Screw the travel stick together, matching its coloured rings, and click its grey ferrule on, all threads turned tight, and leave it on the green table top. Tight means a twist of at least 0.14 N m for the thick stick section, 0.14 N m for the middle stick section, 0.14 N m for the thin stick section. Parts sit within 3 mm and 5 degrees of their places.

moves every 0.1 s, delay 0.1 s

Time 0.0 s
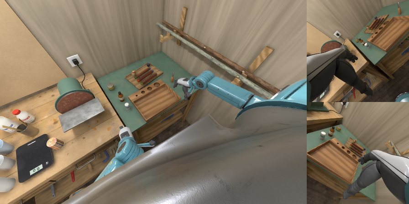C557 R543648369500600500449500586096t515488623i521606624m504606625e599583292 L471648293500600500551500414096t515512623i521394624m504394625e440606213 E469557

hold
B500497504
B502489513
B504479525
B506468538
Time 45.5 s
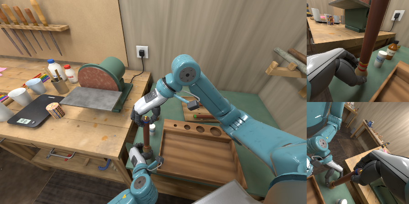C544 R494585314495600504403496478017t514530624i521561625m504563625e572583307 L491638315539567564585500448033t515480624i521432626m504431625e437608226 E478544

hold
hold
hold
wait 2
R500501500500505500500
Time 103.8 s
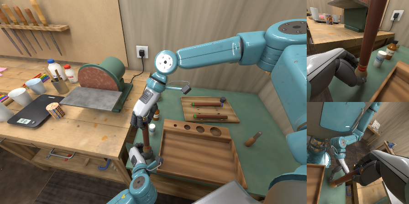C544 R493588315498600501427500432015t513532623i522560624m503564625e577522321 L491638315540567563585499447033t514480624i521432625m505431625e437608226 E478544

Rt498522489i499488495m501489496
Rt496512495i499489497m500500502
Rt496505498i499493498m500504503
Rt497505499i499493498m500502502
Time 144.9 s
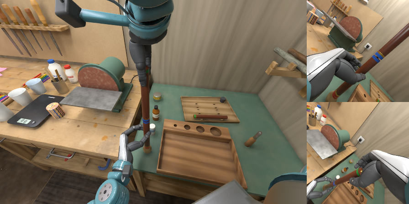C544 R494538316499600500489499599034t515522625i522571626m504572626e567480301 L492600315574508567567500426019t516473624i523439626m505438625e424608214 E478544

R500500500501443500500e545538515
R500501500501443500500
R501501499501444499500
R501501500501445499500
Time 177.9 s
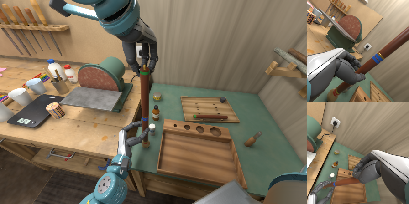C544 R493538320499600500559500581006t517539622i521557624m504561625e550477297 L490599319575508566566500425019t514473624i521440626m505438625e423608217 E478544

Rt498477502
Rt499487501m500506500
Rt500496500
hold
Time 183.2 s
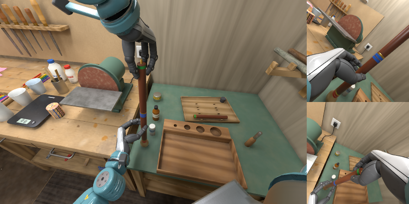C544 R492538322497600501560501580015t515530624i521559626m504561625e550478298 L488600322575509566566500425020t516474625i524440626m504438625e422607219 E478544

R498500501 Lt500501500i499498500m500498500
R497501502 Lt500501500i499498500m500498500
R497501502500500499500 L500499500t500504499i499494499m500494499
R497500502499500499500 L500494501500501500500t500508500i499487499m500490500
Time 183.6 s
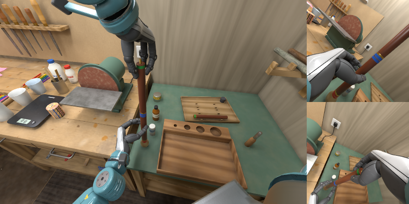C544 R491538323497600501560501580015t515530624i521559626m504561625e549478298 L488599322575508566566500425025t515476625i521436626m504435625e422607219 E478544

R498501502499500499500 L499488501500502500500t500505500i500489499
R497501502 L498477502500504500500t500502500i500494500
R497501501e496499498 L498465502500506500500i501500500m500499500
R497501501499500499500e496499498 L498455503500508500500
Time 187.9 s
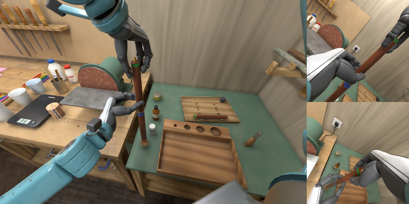C544 R488539325500600499560501580031t515522625i521568626m504568625e544479298 L487567324586509550550500414018t516471624i521438625m504438625e404590240 E478544

Ri500502500
hold
Ri500498500
Ri500499500
L500501500
hold
L500502500
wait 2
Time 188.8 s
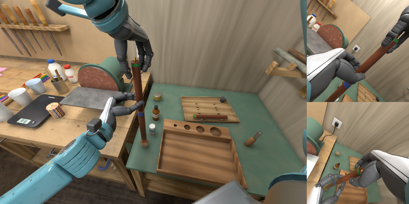C544 R488539325500600499560501580036t515521625i521572625m504572625e544479298 L487567324586509550550500414018t516471624i521438625m504438625e404590240 E478544

R500498500e501503505 L500503500
R500494500e503509515 Le502498495
R500489500e503512521 Le503494492
R501486500e502511521 Le503491489
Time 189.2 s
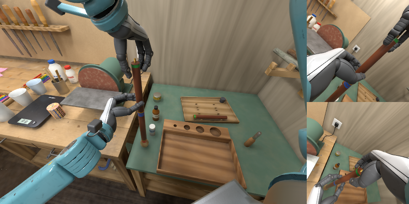C544 R488538325500600499560501580036t515521625i521572625m504572625e545482301 L487568324586509550550500414018t516471624i521438625m504438625e404591239 E478544

R500486500e500509518 Le504490489
R500487501e499508514 L500502500e504491490
R500490501e499503508 Le503493492
R500495501
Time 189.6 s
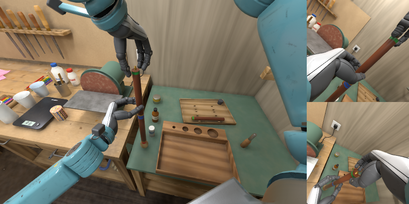C544 R487539327500600499560501580036t515521625i521572625m504572625e544492311 L486575326586509550550500414018t516471624i521438625m504438625e405593236 E478544

hold
hold
hold
hold
hold
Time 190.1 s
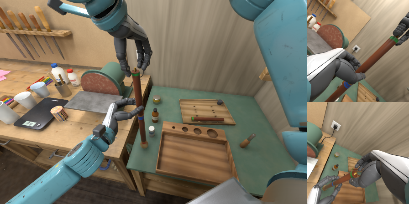C544 R487538327500600499560501580036t515521625i521572625m504572625e544493312 L486575326586509550550500414018t516471624i521438625m504438625e405593236 E478544

Re500494496
hold
R500499500e500493495 Lt503462482
R501496501e502492494
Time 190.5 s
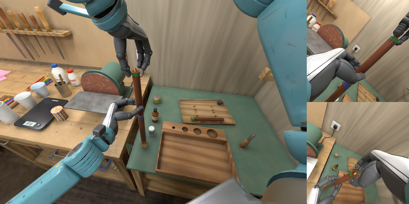C544 R487539327500600499560501580036t515521625i521572625m504572625e544491311 L486575327586509550550500414018t516471624i521438625m504438625e405593236 E478544

R504492503500499500500e506489493
R514490506500496500500e517486491
R525490510500493500500e530483489
R538496515500491500500e545486489
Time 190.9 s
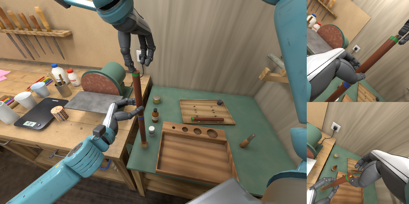C544 R491535329500600500556500583036t515521625i521572625m504572625e548487308 L486575327586509550550500414018t516471624i521438625m504438625e406593236 E478544

R548504519500489500500e555497495 L500502500
R553515522500489500500e560512502
R554524523500490500500e560523504
R553530522500491500500e558530502
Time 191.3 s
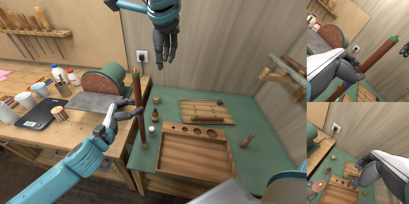C544 R514541339500600500541500591036t515521625i521572625m504572625e576488306 L486576326586509550550500414018t516471624i521438625m504438625e405593236 E478544

R552533521500492499500e556536500
R552534521500492499500e554541496
R552534521500493500500
R553533521500493500500
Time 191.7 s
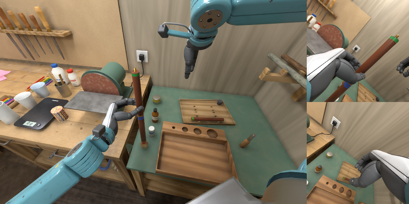C544 R536555347500600499530500595036t515521625i521572625m504572625e600505304 L486575326586509550550500414018t516471624i521438625m504438625e405593236 E478544

R552533521500492500500
R551534521500492500500
R550537520500493500500
R545541518500494501500
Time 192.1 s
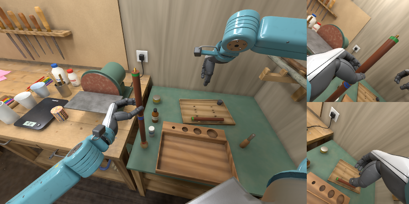C544 R556567355500600499520501598036t515521625i521572625m504572625e613520297 L486575326586509550550500414018t516471624i521438625m504438625e405593236 E478544

R540546516500494502500
R534551514500495503500
R530556512500496503500
R528558512500497504500
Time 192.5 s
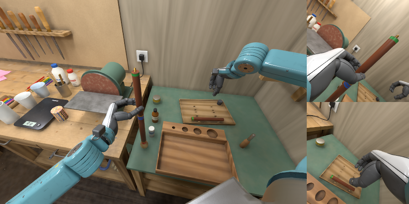C544 R573591362496600498511502599036t515521625i521572625m504572625e623537285 L486575326586509550550500414018t516471624i521438625m504438625e405593236 E478544

R527559511499497504500
R527559511499497504500
R526558511499497504500
R524556511500497504500e490502516
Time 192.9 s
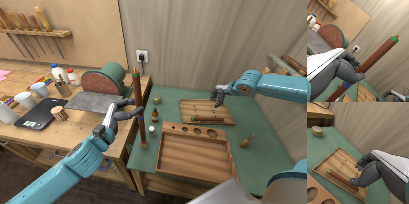C544 R584613366491600496507504600036t515521625i521572625m504572625e623538285 L486575326586509550550500414018t516471624i521438625m504438625e405593236 E478544

R521552510500498504500e487506519
R515543507e487511518
R509533504500499502500e489510515
R504522501e493507508
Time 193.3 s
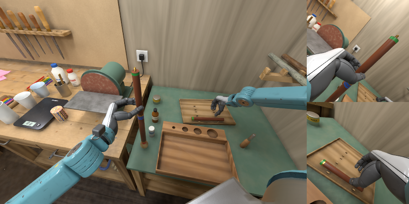C544 R592635369486599495504505600036t515521625i521572625m504572625e617542294 L486575326586509550550500414018t516471624i521438625m504438625e405593236 E478544

R501512501e496506505
R500505501e499502500
hold
hold
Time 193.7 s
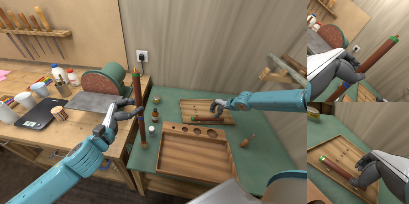C544 R592638370486599495503505600036t515521625i521572625m504572625e616543295 L486575326586509550550500414018t516471624i521438625m504438625e405593236 E478544

hold
hold
R499502500t500505500i500496500m500495500
R499505500
R498509500t500501500i500498500m500499500
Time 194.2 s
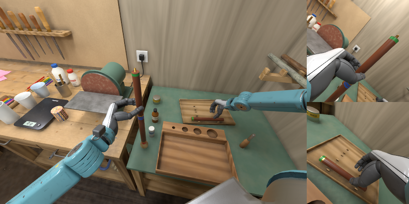C544 R592639370486599495503505600031t515523625i521570625m504570625e616543295 L486575326586509550550500414018t516471624i521438625m504438625e405593236 E478544

R497511500t500506499i500497500m500499500
R498513500t500501500i500498500
R499515499t501506499i500497500m500498500
R499515500t500499500i500500501m500499500
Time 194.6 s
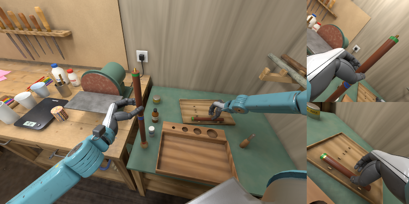C544 R591644370486599495503505600025t515527624i521567625m504568625e615545297 L486575326586509550550500414018t516471624i521438625m504438625e405593236 E478544

R500514500i500501500
R500510501i500501500
R500505500
R500502500
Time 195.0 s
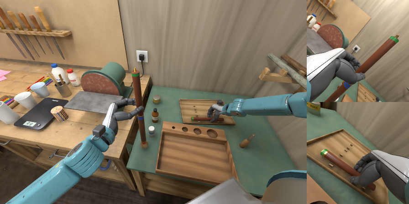C544 R591649369486599495503505600026t515527624i521567626m504567625e612549299 L486575326586509550550500414018t516471624i521438625m504438625e405593236 E478544

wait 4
R500501500m500501500
hold
R500502500
hold
R500501500
R500501500499501500500
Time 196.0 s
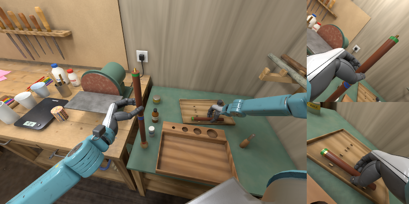C544 R591649370486599496503505600025t515527624i521568626m504567625e612549299 L486575327586509550550500414018t516471624i521438625m504438625e405593236 E478544

Rm499502501
hold
hold
R501501500t500504500i500494500m500496501
R501500500500499500500
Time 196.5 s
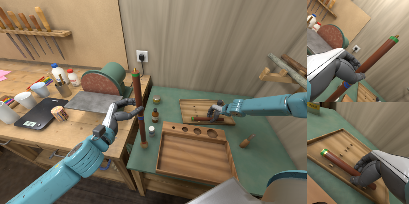C544 R591649370486599495504506600025t515527624i521567626m504567625e612549300 L486575327586509550550500414018t516471624i521438625m504438625e405593236 E478544

Rt500504500i500494500m500495500
Rt500499500i500499500m500495500
Rt500501500i500498500m500499500
Rt501509498i499493498m500498499
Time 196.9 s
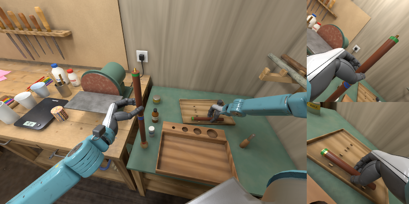C544 R591649370486599495503505600019t515528625i521563626m504562626e612549299 L486575326586509550550500414018t516471624i521438625m504438625e405593236 E478544

Rt501517495i499489496m501497498
Rt502521493i499487495m501494497
R500499500
R500496500i500487496m500494498
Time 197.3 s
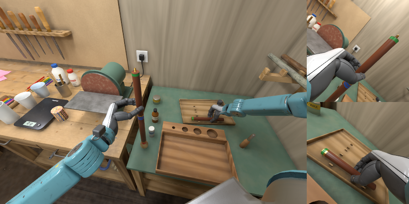C544 R591649369486599495503506600016t515530624i521561625m504562625e612549299 L486575326586509550550500414018t516471624i521438625m504438625e405593236 E478544

R500491501
R500486501i499486495
R500476501
R500468500
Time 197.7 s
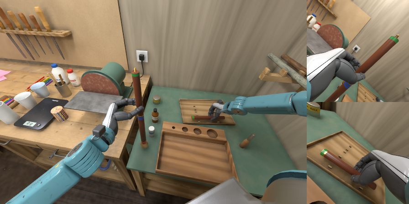C544 R591643370486599495503506600016t515530624i521561626m504562625e615545297 L486575326586509550550500414018t516471624i521438625m504438625e405593236 E478544

R500460499
R500455499
R500457500
R499463500
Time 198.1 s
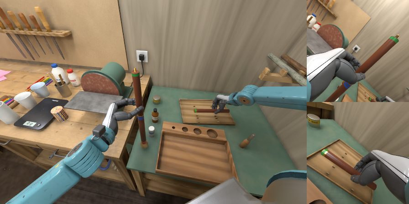C544 R591627369486599495503505600016t515530624i521561626m504562625e620541291 L486575326586509550550500414018t515471624i521438625m504438625e405593236 E478544

R499473500
R500483501
R500492501
hold
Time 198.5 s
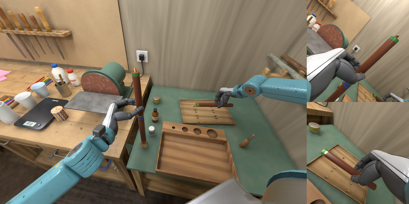C544 R591616369486599495503506600016t515530624i521561626m504562625e623539286 L486575326586509550550500414018t516471624i521438625m504438625e405593236 E478544

R500500500
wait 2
R500498500
R500495500e500496499 L500503500e501498497
R500492501e500492499 Le502495494
R500489501e500489500 Le504493492
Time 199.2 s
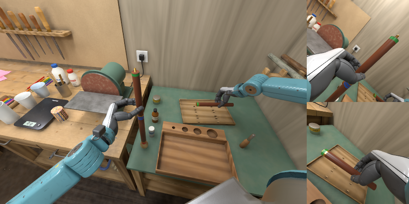C544 R591616369486599495503506600016t515530624i521561626m504562625e623539285 L486576327586509550550500414018t516471624i521438625m504438625e405593236 E478544

R500487500e500487499 Le505492491
R500485500e500485499 Le506490490
R500483500e500483499 Le507489489
R500481500e500482499 Le508488489
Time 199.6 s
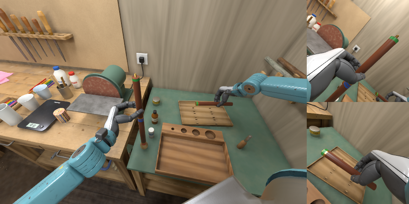C544 R590616371486599495503506600016t515530624i521561626m504562625e622538287 L485583328586509550550500414018t516471624i521438625m504438625e407595233 E478544

R500479500501500501500e500482498 Le508487489
R500479500t501519494e500481498 Le509487489
R500479500500500500500e500481499 Le510487488
R499479501e499481500 Le511487488
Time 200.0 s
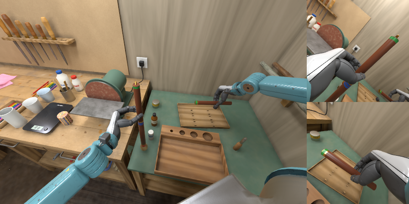C544 R590616373485599496503505600016t515530624i521561626m504562625e621539288 L485591330586509550550500414018t516471624i521438625m504438625e410598230 E478544

R500480500e499481500 Le512487489
R500481500e500482500 Le512487489
R500483500e500484500 Lt502462482i499526488e512488490
R500485500e500486500 Le511490492
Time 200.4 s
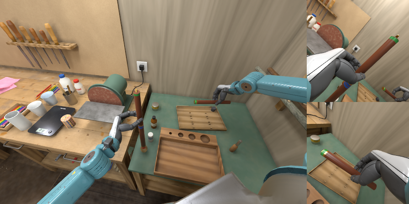C544 R589616374486599495503505600016t515530624i521561626m504562625e621540289 L484600331586509550550500414018t515471624i521438625m504438625e414601228 E478544

R500487501e500489500 L500503500e509492493
R500489501e500492499 Le507494495
R500492500e500494499 L499502500
hold
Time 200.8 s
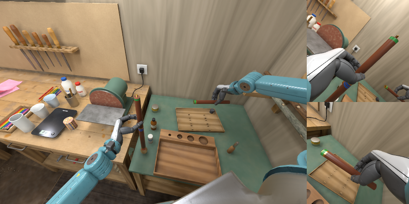C544 R589617375486599495503505600016t515530624i521561626m504562625e620542290 L484605332586508550550500414018t515471624i520438625m504438625e416604227 E478544

L500503500
hold
hold
R496496499500497498500
